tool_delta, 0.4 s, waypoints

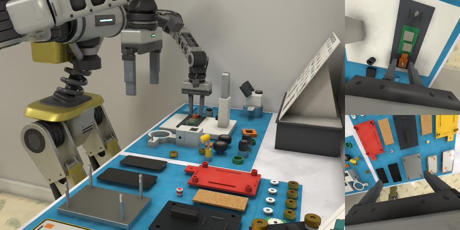R -63 174 796, 0 100 0, -36 0 -93, 110. L 98 415 1396, 0 100 1, -94 0 34, 30. Base. Camera 1211, 0 30 96, 100 -1 0

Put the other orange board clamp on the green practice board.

R500500500 L551490478500500472518 B500500500
